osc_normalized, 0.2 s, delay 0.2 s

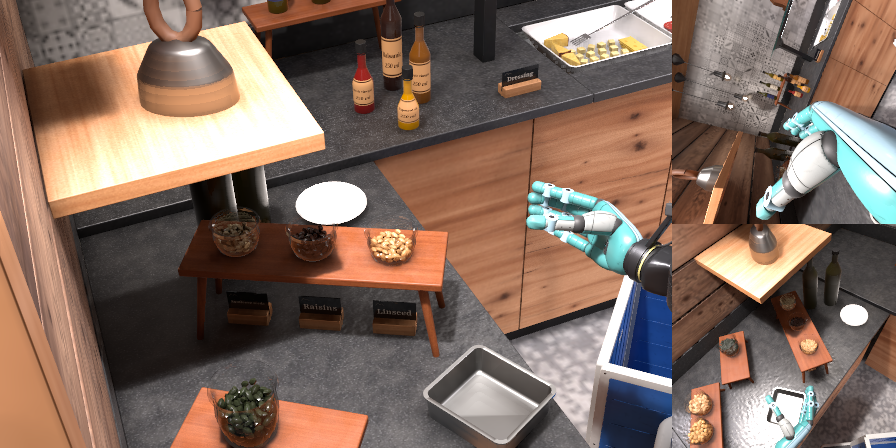R 465 -359 436, 15 -98 15, -94 -19 -28, 114, tips 18 -13 147, 25 124 148, 5 125 149, -15 125 145, -33 123 122. Camera 1592 -116 1275, -71 -37 -60, -42 91 -7

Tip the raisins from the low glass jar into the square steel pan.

[0.051, -0.201, 0.050, -0.105, 0.089, 0.140, -1.00, 0.000, 0.000, 0.000, 0.000, 0.000, 0.000, 0.000, 0.000, 0.000, 0.000, 0.000, 0.000, 0.000, 0.000, 0.000]
